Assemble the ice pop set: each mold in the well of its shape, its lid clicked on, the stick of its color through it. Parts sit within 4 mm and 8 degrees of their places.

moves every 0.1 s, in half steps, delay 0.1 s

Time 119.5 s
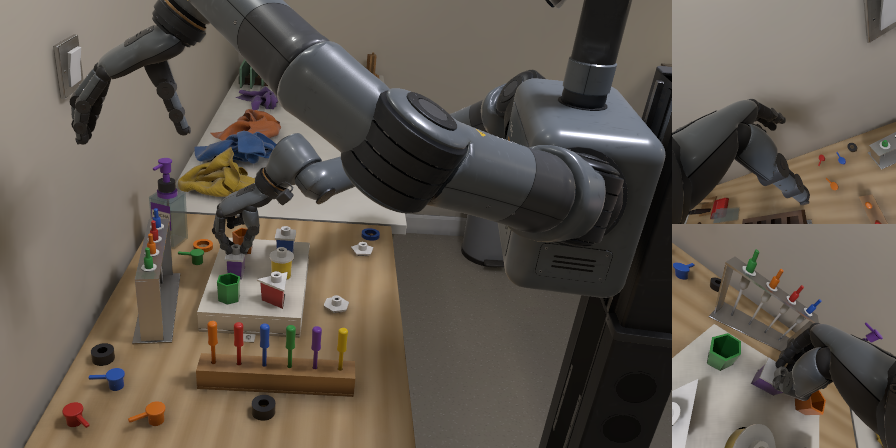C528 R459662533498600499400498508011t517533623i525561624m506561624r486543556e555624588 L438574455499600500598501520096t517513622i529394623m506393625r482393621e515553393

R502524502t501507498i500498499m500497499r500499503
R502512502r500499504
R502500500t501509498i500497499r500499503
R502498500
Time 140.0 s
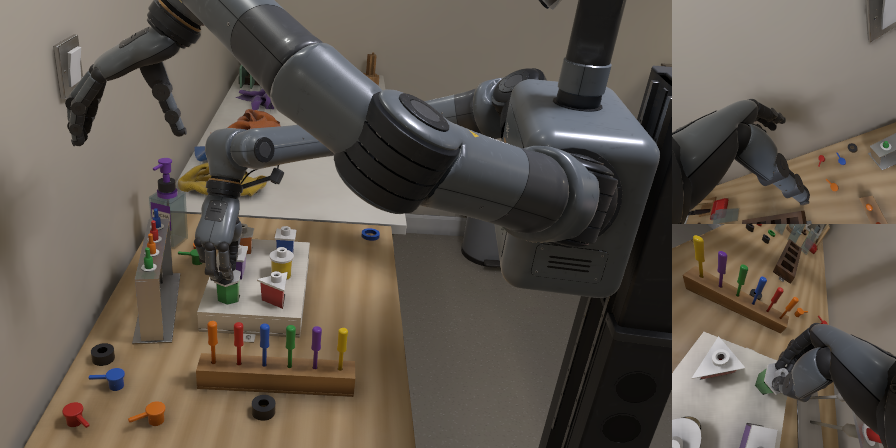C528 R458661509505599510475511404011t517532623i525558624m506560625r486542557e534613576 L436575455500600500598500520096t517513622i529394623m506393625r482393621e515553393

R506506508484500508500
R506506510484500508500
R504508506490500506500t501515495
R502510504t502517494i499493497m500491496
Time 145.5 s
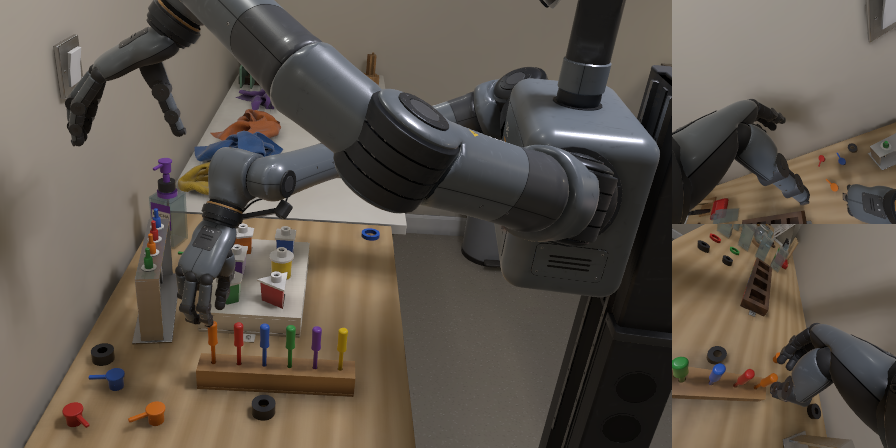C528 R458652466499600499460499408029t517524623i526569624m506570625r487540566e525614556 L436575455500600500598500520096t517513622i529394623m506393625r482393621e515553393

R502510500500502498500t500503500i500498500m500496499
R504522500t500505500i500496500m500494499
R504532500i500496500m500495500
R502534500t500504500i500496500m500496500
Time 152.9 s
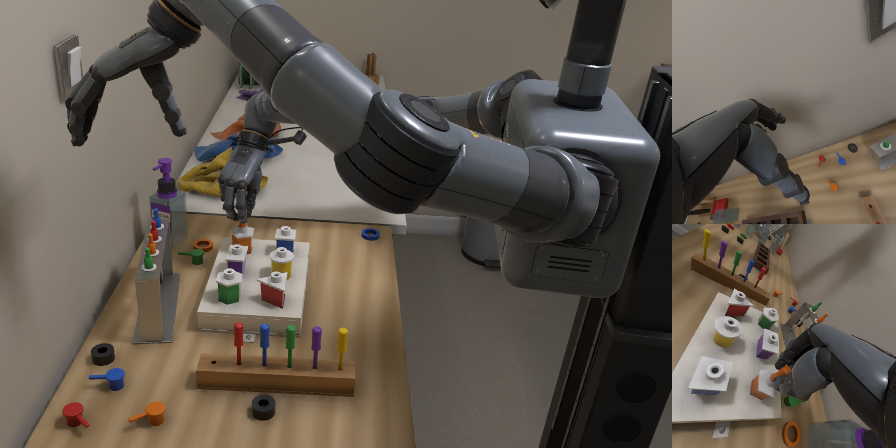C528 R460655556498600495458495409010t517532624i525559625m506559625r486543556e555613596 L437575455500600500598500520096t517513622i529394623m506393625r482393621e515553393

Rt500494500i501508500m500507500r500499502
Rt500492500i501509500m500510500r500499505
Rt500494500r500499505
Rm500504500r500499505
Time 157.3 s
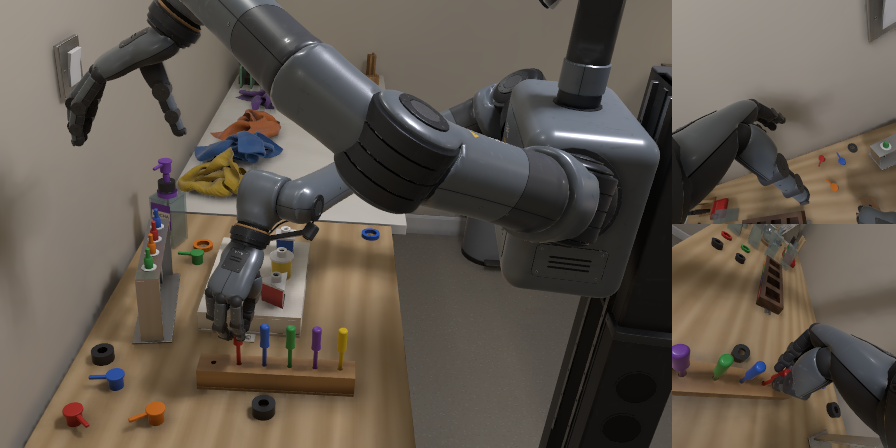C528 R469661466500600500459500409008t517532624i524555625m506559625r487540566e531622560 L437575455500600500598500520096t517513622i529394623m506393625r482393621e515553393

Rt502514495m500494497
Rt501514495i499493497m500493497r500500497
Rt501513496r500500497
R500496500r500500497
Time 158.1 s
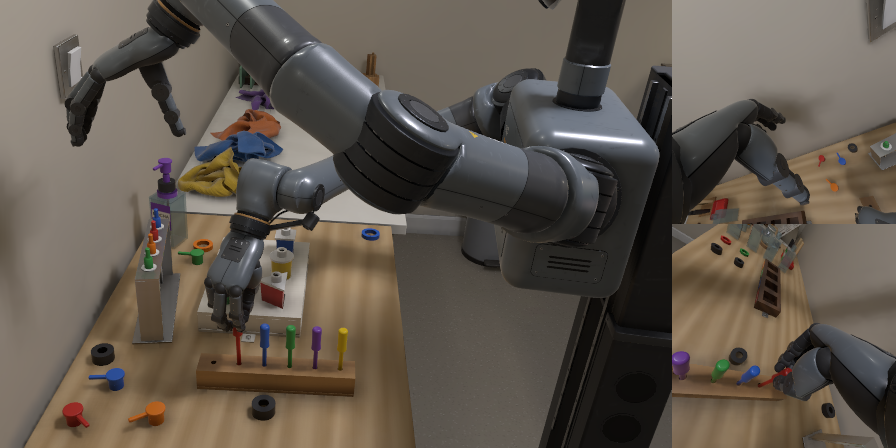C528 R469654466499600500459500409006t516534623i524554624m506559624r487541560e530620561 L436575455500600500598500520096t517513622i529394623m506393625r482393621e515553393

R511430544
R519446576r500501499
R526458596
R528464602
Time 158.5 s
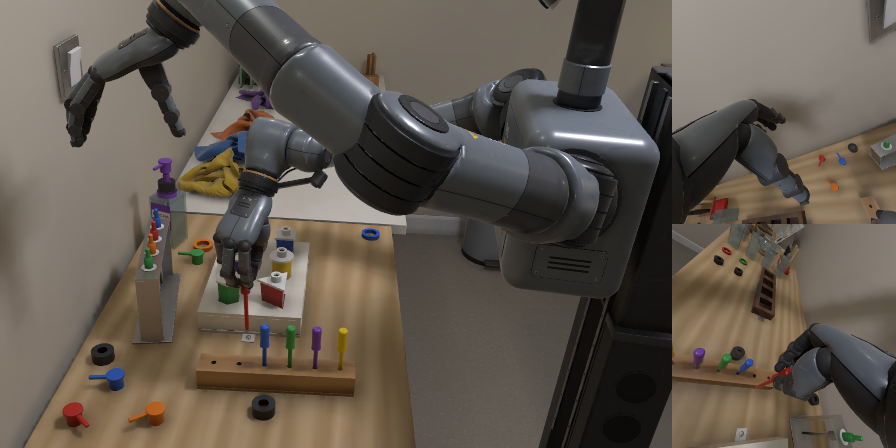C528 R472641478499600500459499409006t516534623i524554624m506559624r487542557e531615569 L436575455500600500598500520096t517513622i529394623m506393625r482393621e515553393

R528466602
R526468600
R524472594
R522478584500502498500
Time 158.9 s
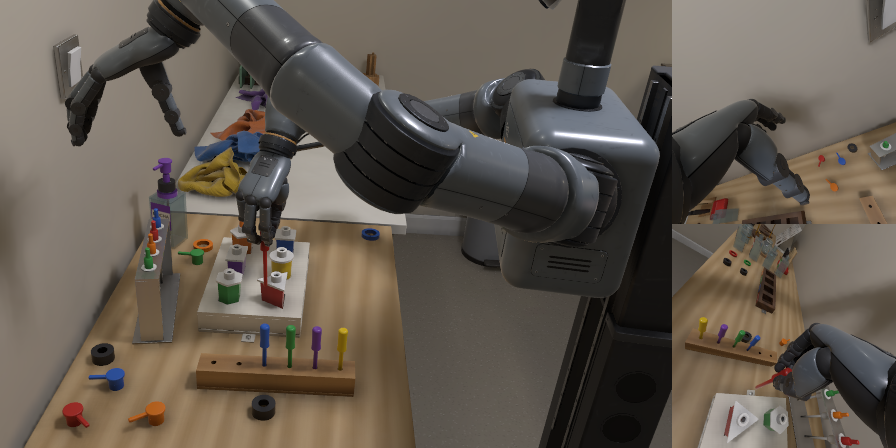C528 R478632501499600500459499409006t516534623i524554624m506559624r487542557e544612588 L436575455500600500598500520096t517513622i529394623m506393625r482393621e515553393

R517494560e539486539
R511510536
R502510514
R500504504
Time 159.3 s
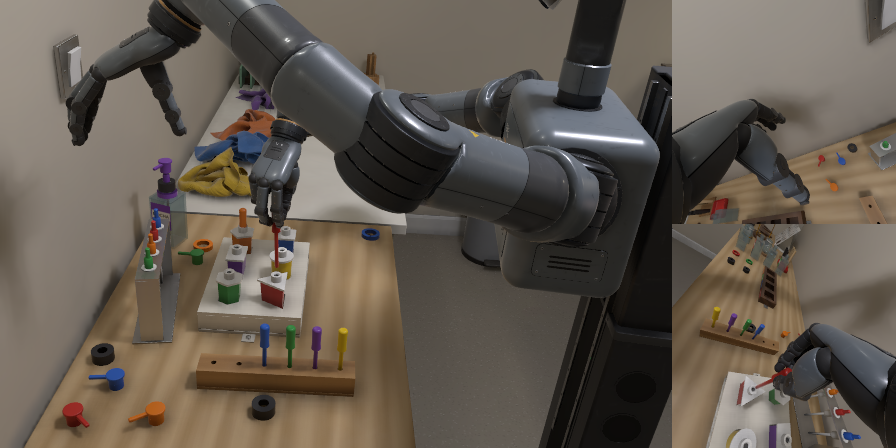C528 R481633510499600499458499409006t516534623i524554624m506559624r487542557e550611594 L437575455500600500598500520096t517513622i529394623m506393625r482393621e515553393

hold
hold
R500502500
R502506500500500502500
R502508498500500504500
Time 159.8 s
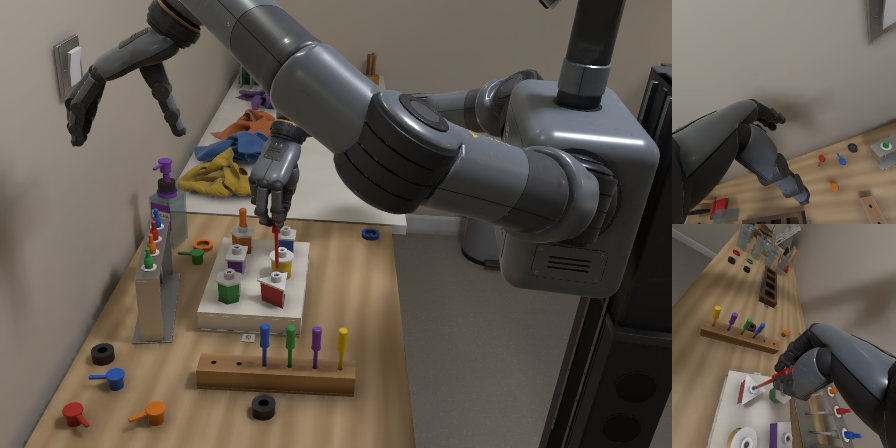C528 R481633510499600500458499409006t516534623i524554624m506559624r487542557e550611594 L436575455500600500598500520096t517513622i529394623m506393625r482393621e515553393

R504510498502500506500
R506510498
R504510498500500502500
R502512500
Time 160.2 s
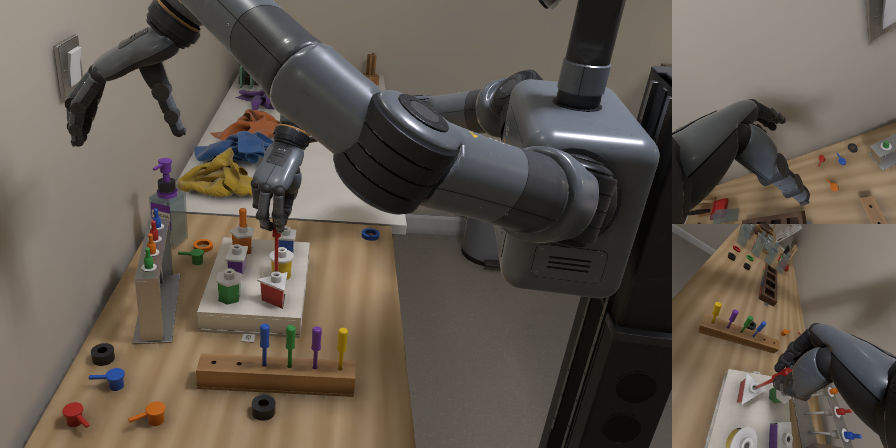C528 R482635510496600500458499409006t516534623i524554624m506559624r487542557e552612594 L436575455500600500598500520096t517513622i529394623m506393625r482393621e515553393

R500512500
R500512500
R500512500
R500508500
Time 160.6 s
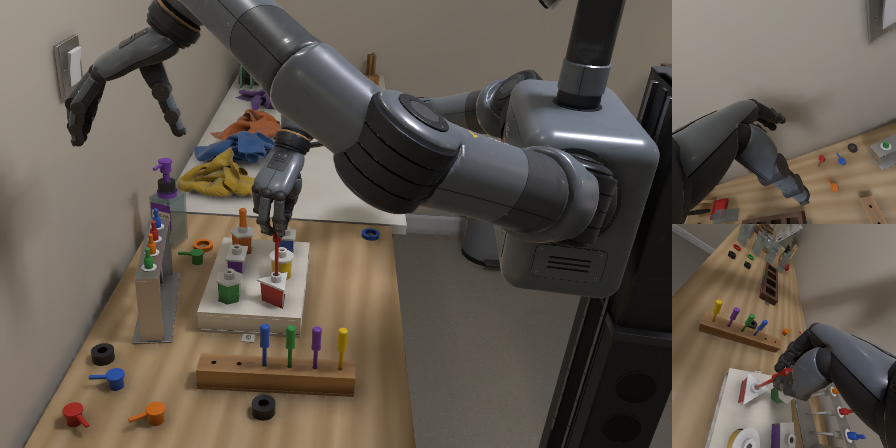C528 R482637510496600500458499409006t516534623i524554624m506559624r487542557e552613594 L436575455500600500598500520096t517513622i529394623m506393625r482393621e515553393

hold
hold
R502510500
R502522500
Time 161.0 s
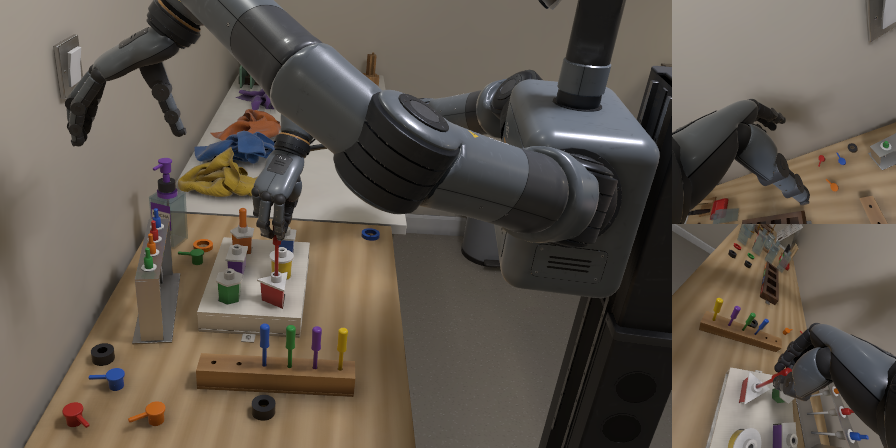C528 R482638510496600500458498409006t516534623i524554624m506559624r487542557e553613594 L436575455500600500598500520096t517513622i529394623m506393625r482393621e515553393

R500534500
R500542500
R502546500
R500544500
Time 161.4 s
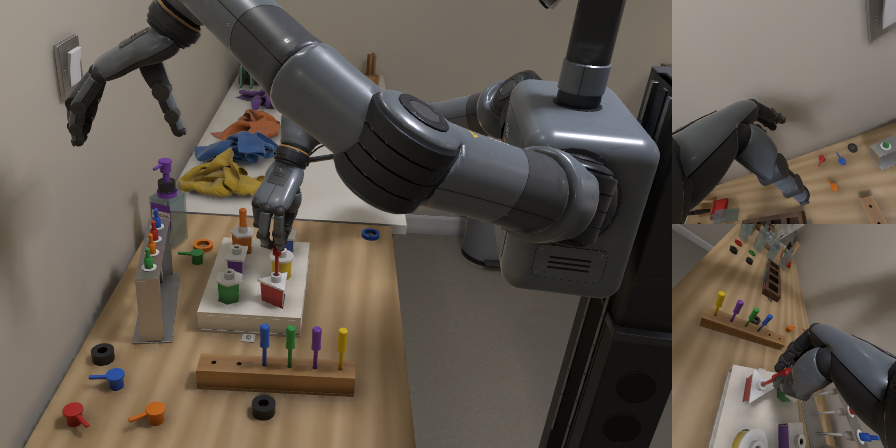C528 R482645510496600500458499409006t516534623i524554624m506559624r487542557e554616594 L436575455500600500598500520096t517513622i529394623m506393625r482393621e515553393

R500536500
R502528500
R500520500500498502500
R500514500
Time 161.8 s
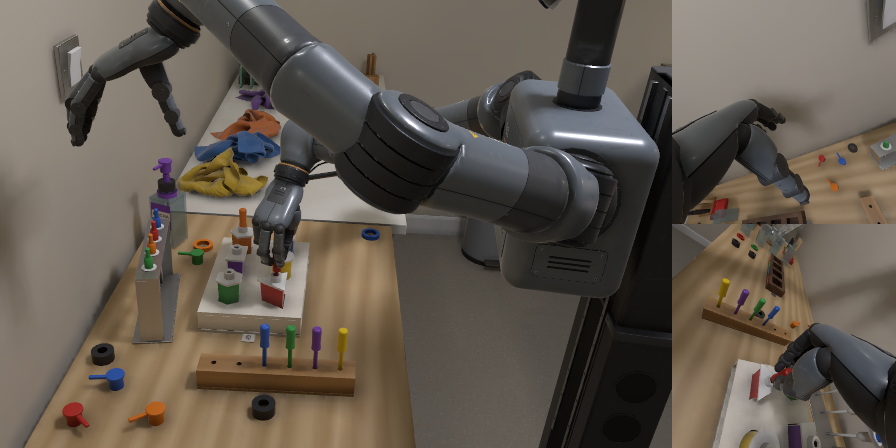C528 R482654510496600500458498409006t516534623i524554624m506559624r487542557e557619593 L436575455500600500598500520096t517513622i529394623m506393625r482393621e515553393

R500506500500500500500
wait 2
Rt501507498i500497499m500496498
Rt501500500i500499500m500499500
Rt500499500i500501500m500501500
Rt500499500i500502500m500502500
Rt500498500i500502500m500503500
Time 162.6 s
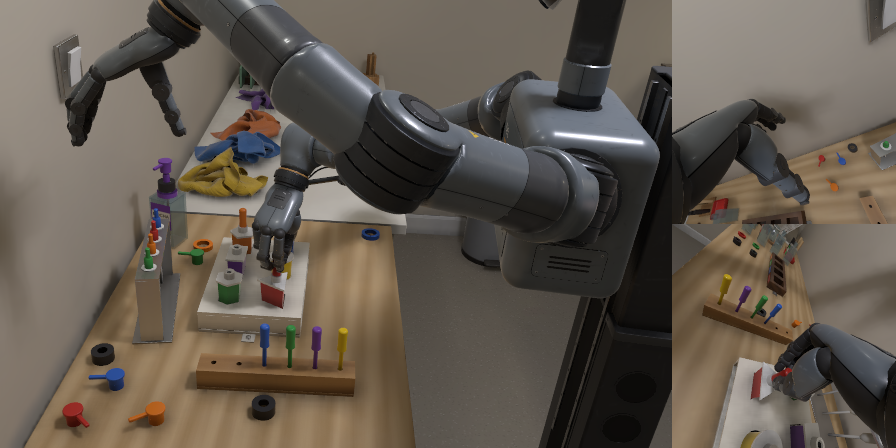C528 R482655510495600500459498409009t517532623i524555625m506560625r487542557e557619593 L436575455500600500598500520096t517513622i529394623m506393625r482393621e515553393

Rt500497500i500503500m500503500
Rt500492500i501512500m500508500r500499503
Ri501512500m500508500r500498506
Rt500496500r500498506
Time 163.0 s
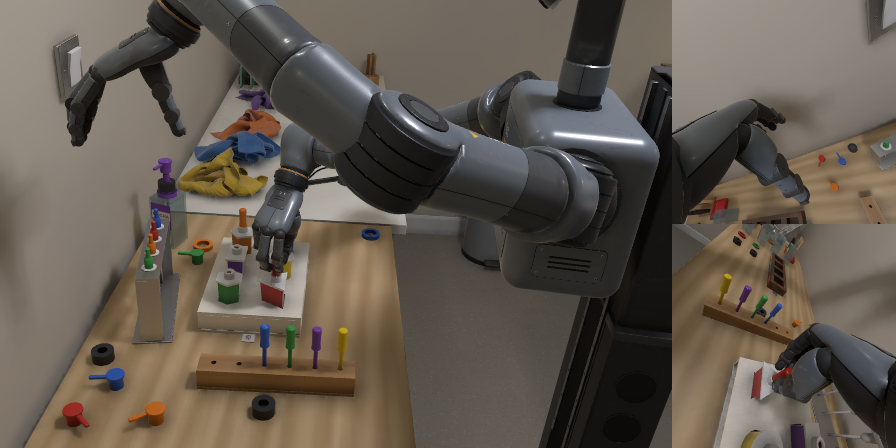C528 R482655510496600500459498409021t516527623i525563625m506566625r487542559e557619593 L436575455500600500598500520096t517513622i529394623m506393625r482393621e515553393

Rm500502500r500499506
hold
Ri500501500
R502488500r500500501
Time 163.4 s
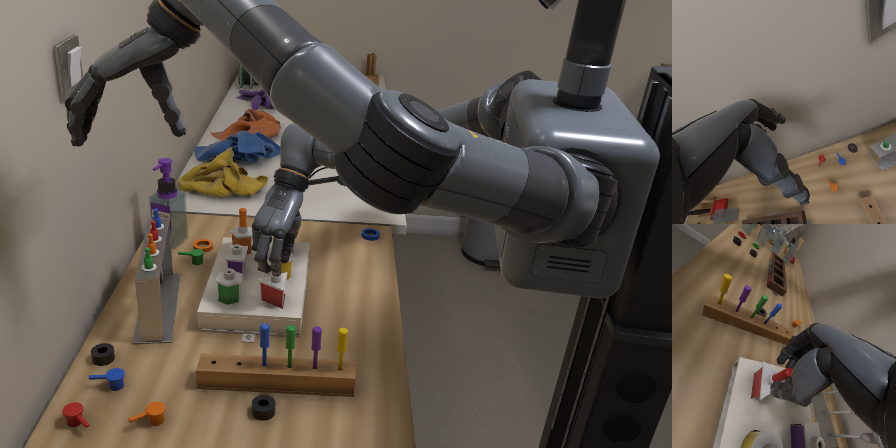C528 R482655510496600500459498409028t516524623i526569625m506570625r487540565e557619593 L436575455500600500598500520096t517513622i529394623m506393625r482393621e515553393

R502468500
R500452496
R498442488
R497450466500500498500
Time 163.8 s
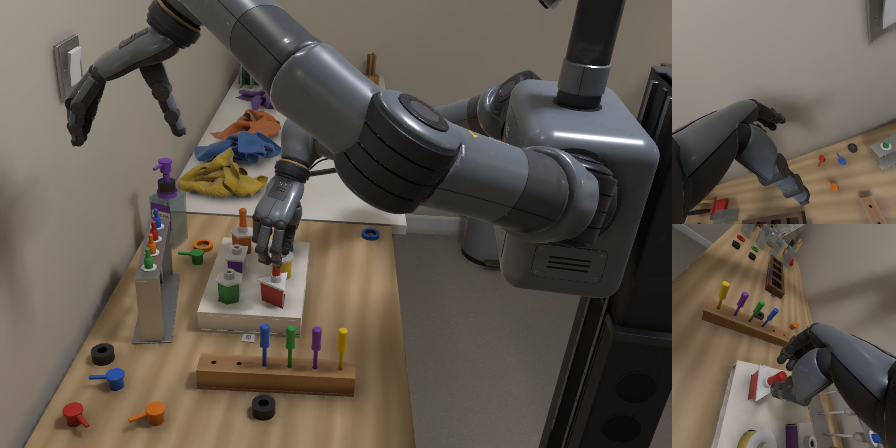C528 R482649510495600500459498409029t516524623i526570625m506570625r487540566e555617593 L436575455500600500598500520096t517513622i529394623m506393625r482393621e515553393

R497476434
R496498410500500498500
R494508398500500498500
R494512396500500498500
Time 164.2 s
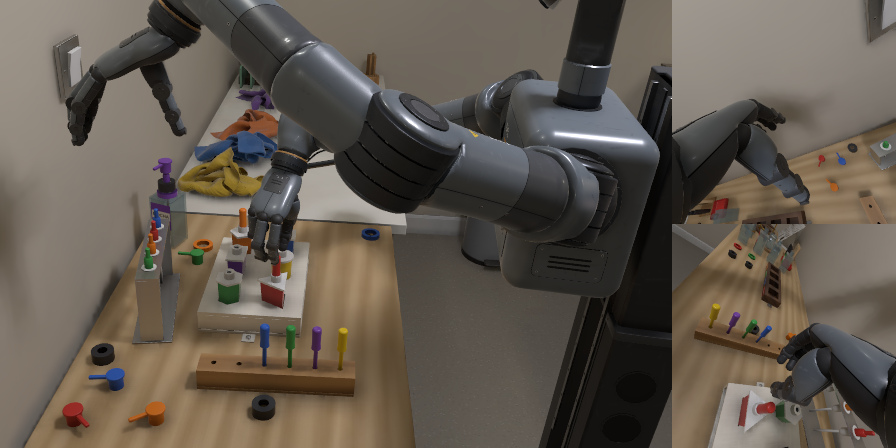C528 R481643495497600500459499409029t516524623i526570625m506570625r487540566e543618583 L436575455500600500598500520096t517513622i529394623m506393625r482393621e515553393

R496514396498500498500
R496518402498500498500
R496520412
R497524436
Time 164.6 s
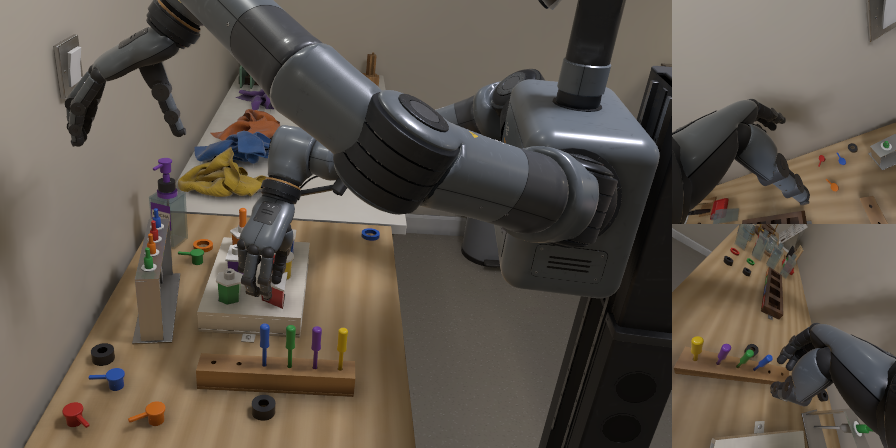C528 R480646475499600500459500409029t516524623i526570625m506570625r487540566e535620571 L436575455500600500598500520096t517513622i529394623m506393625r482393621e515553393

R499528466498500500500
R500524488
R500512498
hold
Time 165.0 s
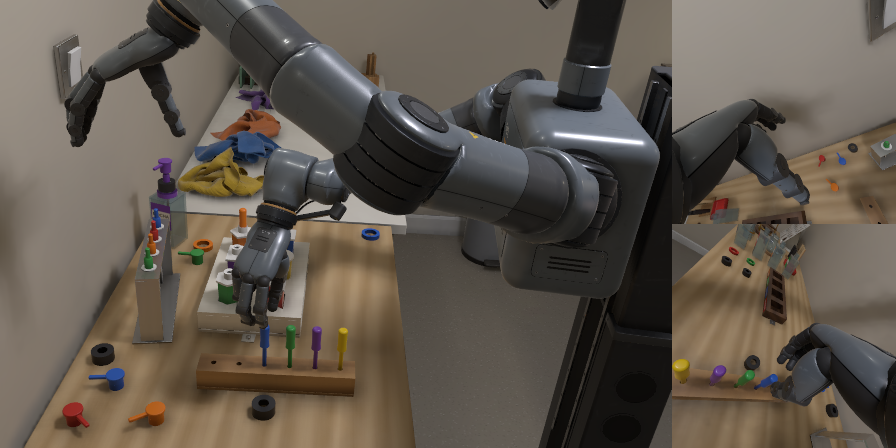C528 R480651466500600500459500409029t516524623i526570625m506570625r487540566e533622564 L436575455500600500598500520096t517513622i529394623m506393625r482393621e515553393

hold
hold
R500510500t500505500i500495500m500495500
R502522500
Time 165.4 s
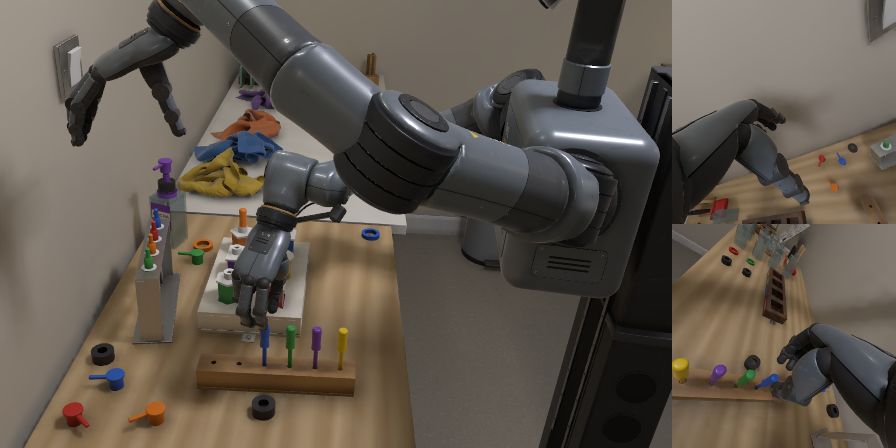C528 R480652466500600499459499409029t516524623i526570625m506570625r487540566e533622564 L436575455500600500598500520096t517513622i529394623m506393625r482393621e515553393

R502530500502502498500i499495500m500495500
R500532502t500504500i499495500m500495500
R500530500500500500500t500504500i499495500m500495500
R500524500t500504500i499494500m500495500
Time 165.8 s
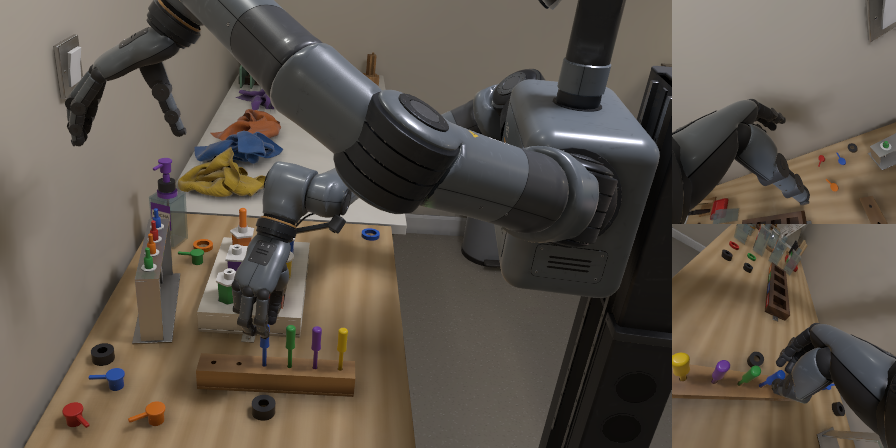C528 R480658466501600500458500409017t517530623i525564625m506563625r487540566e534624564 L436575455500600500598500520096t517513622i529394623m506393625r482393621e515553393

Rt500504500i499494500m500495500
Rt500504500i499494500m500495500
Rt501502499i500498499m500499499
Rt501508497i500497498m500498498r500500499
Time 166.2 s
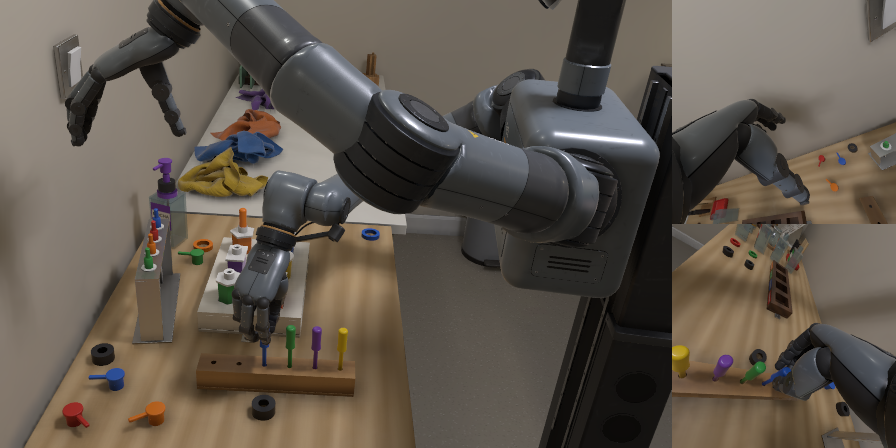C528 R480661466500600500458500409009t516532624i524557626m506558625r487540566e535625564 L436575455500600500598500520096t517513622i529394623m506393625r482393621e515553393

R500502500t502513496i500495497m500496497r500500497
Rt501513496i500494498m500495498
Ri499493498m500494498r500500497
Rr500500497
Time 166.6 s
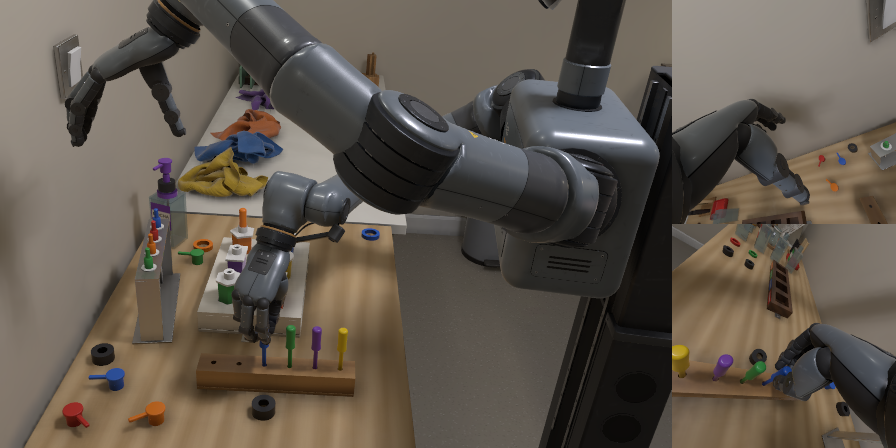C528 R480661466500600500458500409007t517534623i524558625m506558624r487540564e535625564 L436575455500600500598500520096t517513622i529394623m506393625r482393621e515553393

R500496500r500500497
R500478500r500500497
R500454502
R500430508r500501497
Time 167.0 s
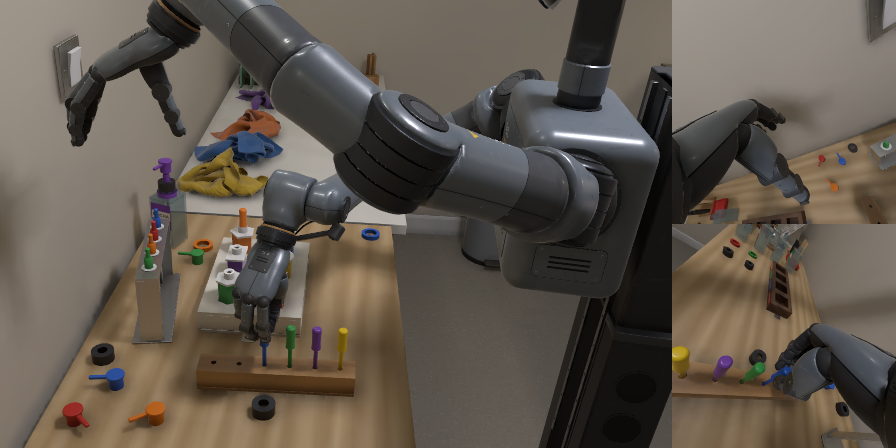C528 R480658466500600500458500409007t517534623i524558625m506558625r487540560e534624564 L436575455500600500598500520096t517513622i529394623m506393625r482393621e515553393

R500414518
R497416546
R495426574r500501499
R496434590
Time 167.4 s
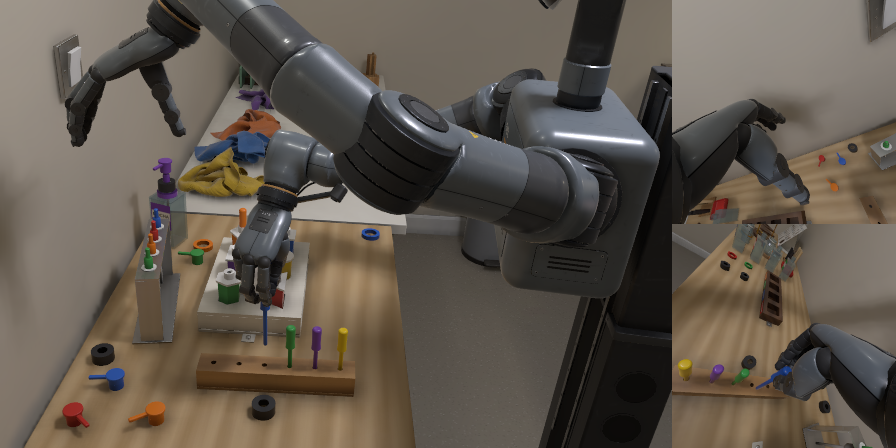C528 R479641473500600500459500409007t517534623i524558625m506558625r487541557e533617571 L436575455500600500598500520096t517513622i529394623m506393625r482393621e515553393

R496438594
R498440594
R498442596
R500450598
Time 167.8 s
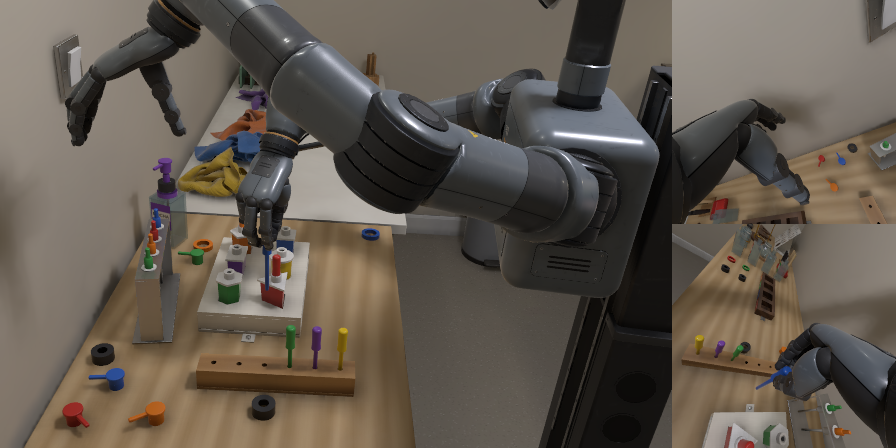C528 R479629490500600499458499409007t517534623i524558625m506558625r487542557e537613580 L436575455500600500598500520096t517513622i529394623m506393625r482393621e515553393

R500462602
R502484608
R504504610
R506518612
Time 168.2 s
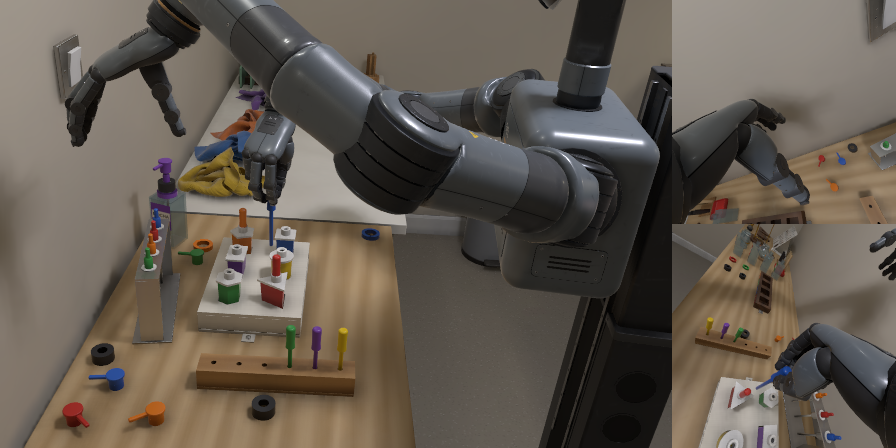C528 R479621515500600500459499409007t517534623i524558625m506558625r487542557e550609594 L436575455500600500598500520096t517513622i529394623m506393625r482393621e515553393

R508522610
R510526608
R510526606500498500500
R510526598
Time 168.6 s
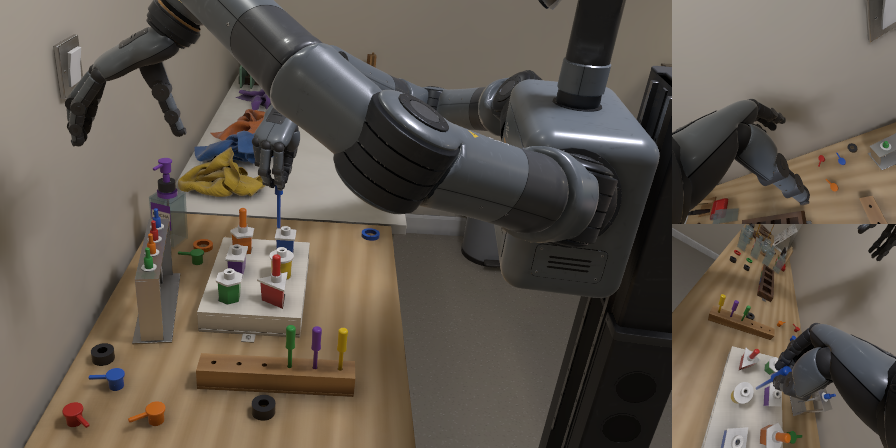C528 R480625536500600499459499409007t517534623i524558625m506558625r487542557e560608600 L436575455500600500598500520096t517513622i529394623m506393625r482393621e515553393

R510526584
R509526556
R505524530
R502514512
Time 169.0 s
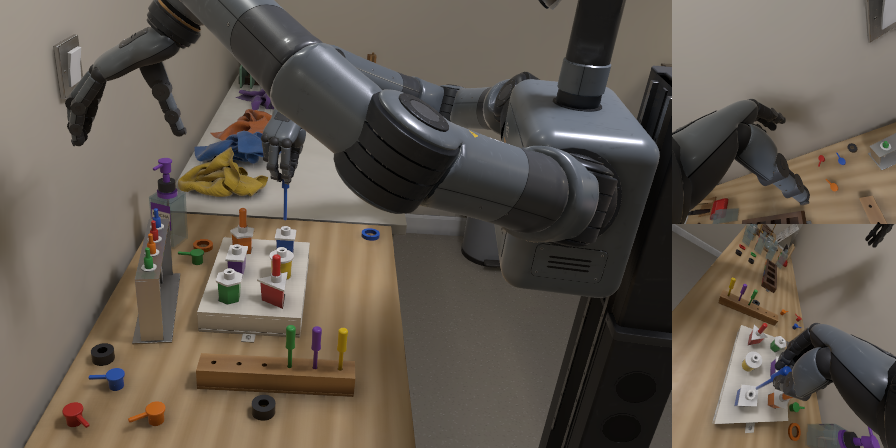C528 R482632555499600499459499409007t517534623i524558625m506558625r487542557e571609604 L437575455500600500598500520096t517513622i529394623m506393625r482393621e515553393

R500506502
hold
hold
hold
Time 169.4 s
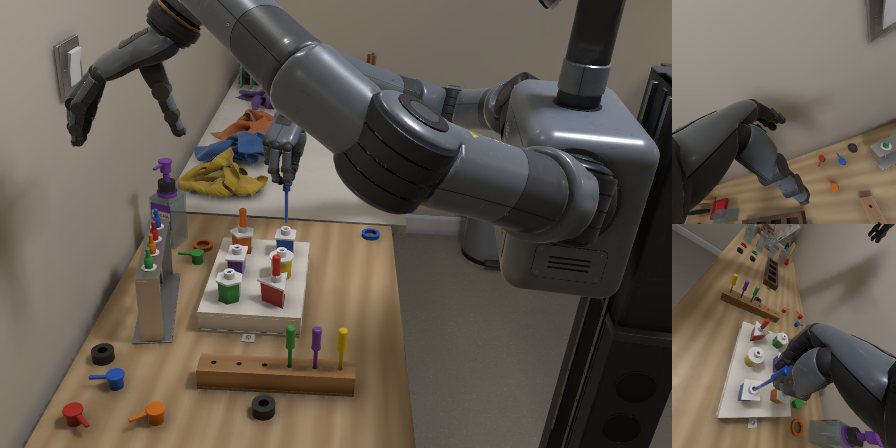C528 R482633555499600499459499409007t517534623i524558625m506558625r487542557e571609604 L436575455500600500598500520096t517513622i529394623m506393625r482393621e515553393

R502504500
R502508500496500502500
R502510500494500504500
R502512500496500504500
R502512500
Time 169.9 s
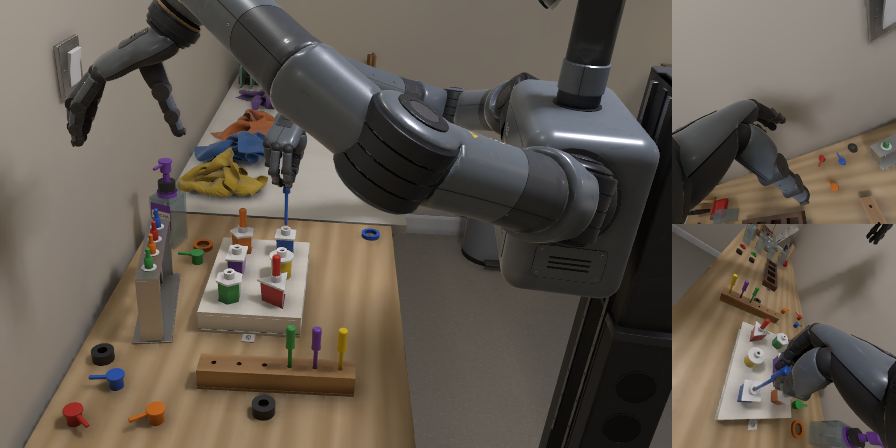C528 R482634555498600497459497409007t517534623i524558625m506558625r487542557e573610604 L436575455500600500598500520096t517513622i529394623m506393625r482393621e515553393

R500510500
R500512498
R500512500
R500510500
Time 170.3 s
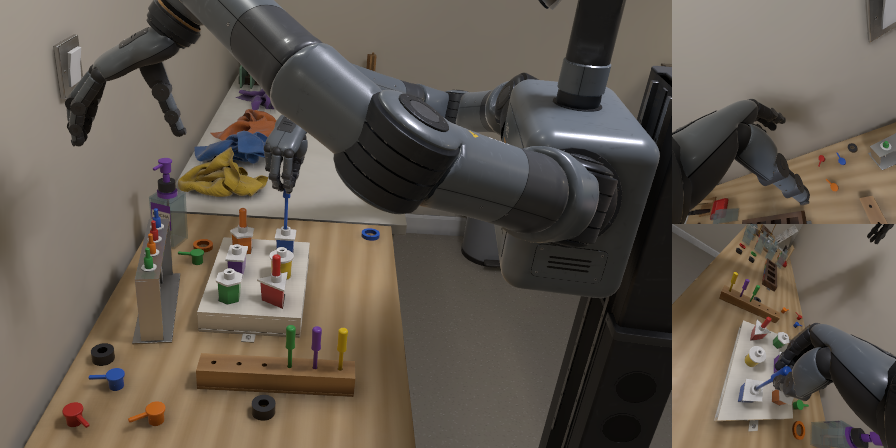C528 R483637555497600497459496409007t517534623i524558625m506558625r487542557e574611604 L436575455500600500598500520096t517513622i529394623m506393625r482393621e515553393

hold
hold
hold
R500510500
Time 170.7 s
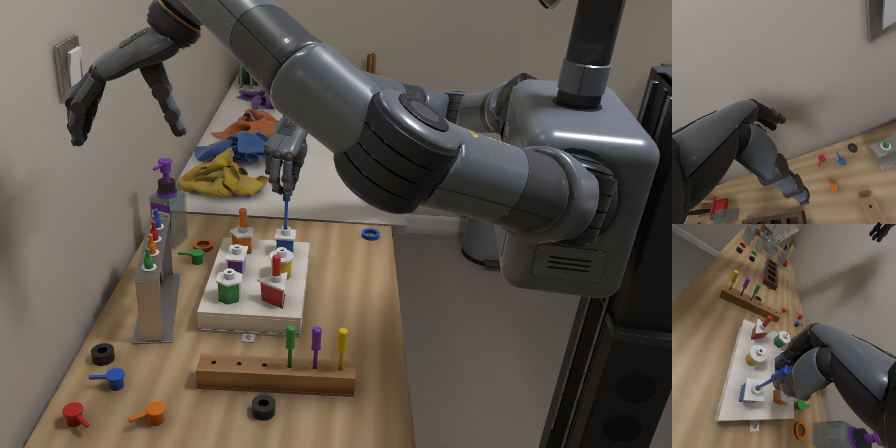C528 R482638555497600497459496409007t517534623i524558625m506558625r487542557e574611604 L436575455500600500598500520096t517513622i529394623m506393625r482393621e515553393

R502522500
R502534500
R500542500
R500546500
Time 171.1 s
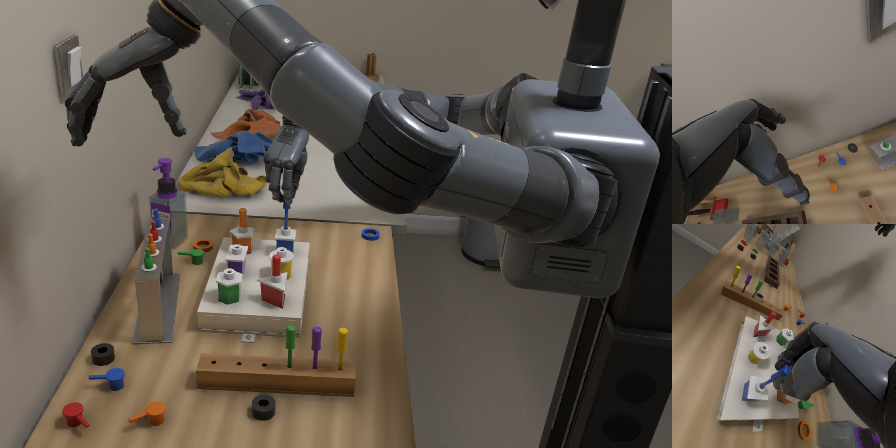C528 R483644555497600497459496409007t517534623i524558625m506558625r487542557e575613604 L436575455500600500598500520096t517513622i529394623m506393625r482393621e515553393

R500546500
R500538500e506506498
R502528500
R502518500
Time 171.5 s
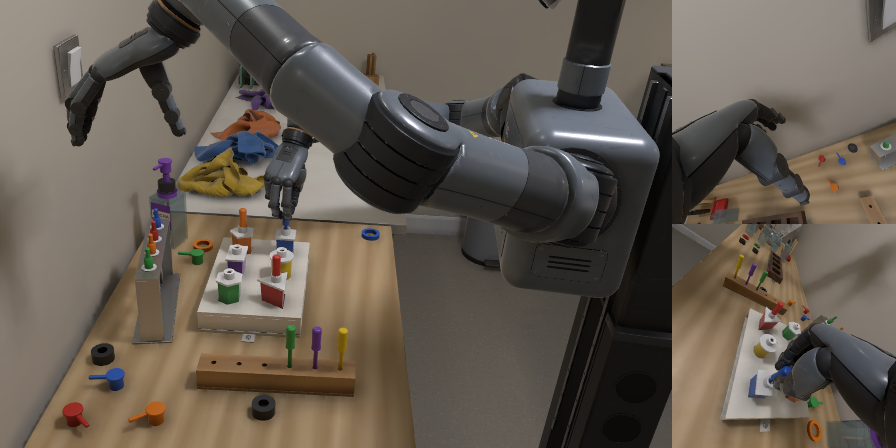C528 R483654555497600497459496409007t517534623i524558625m506558625r487542557e576616603 L436575455500600500598500520096t517513622i529394623m506393625r482393621e515553393

R500512500
hold
R500502500
hold
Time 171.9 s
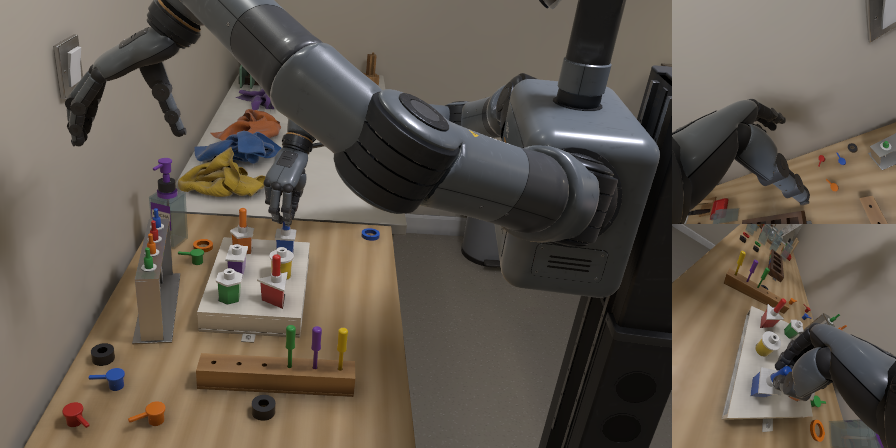C528 R483655555497600497459496409008t516534623i524558625m506558625r487542557e576616602 L436575455500600500598500520096t517513622i529394623m506393625r482393621e515553393

hold
Rt500505499i500497499m500497499
Rt501500500i500499500m500499500
Rt500499500i500501500m500501500
Rt500499500i500502500m500502500
Rt500498500i500503500m500503500
Rt500498500i500503500m500503500
Rt500491500i501510500m500510500r500499504
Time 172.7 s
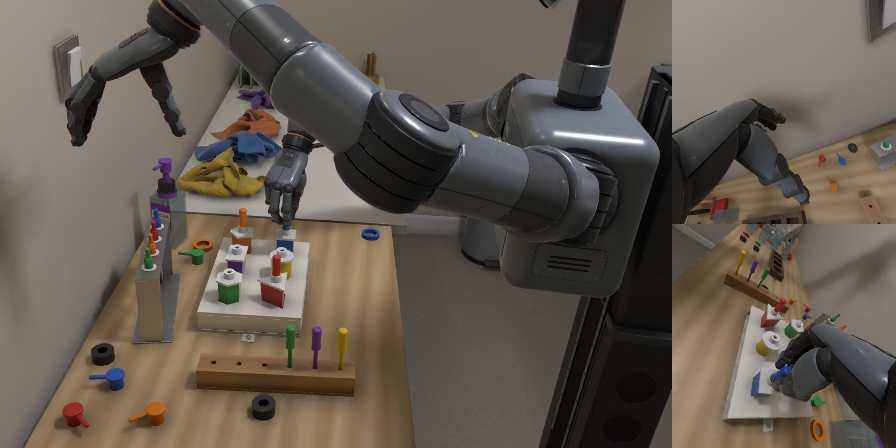C528 R483655555497600497459496409013t517531623i525561625m506561625r487542557e576616602 L436575455500600500598500520096t517513622i529394623m506393625r482393621e515553393

Rt500493500r500499505
Rr500498506
Rm500502500r500499506
hold
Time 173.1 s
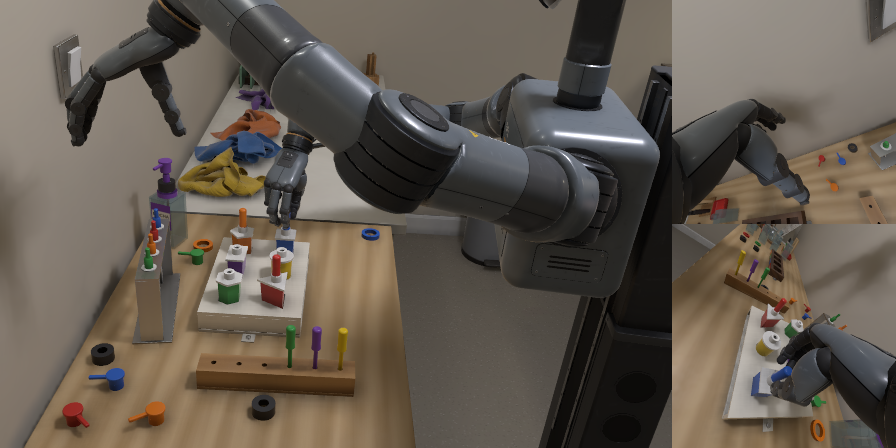C528 R483655555497600497459496409029t517524623i526570625m506570625r487540564e576616602 L436575455500600500598500520096t517513622i529394623m506393625r482393621e515553393

hold
R500488500
R500470500r500500501
R500452494
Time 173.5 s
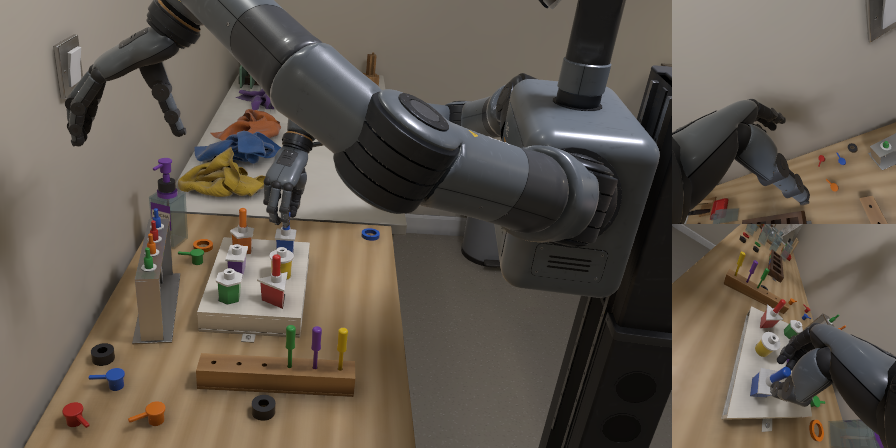C528 R483654555497600497459496409029t517524623i526570625m506570625r487540566e576616602 L436575455500600500598500520096t517513622i529394623m506393625r482393621e515553393

R498436484
R495444462
R493468430
R492490406500500498500
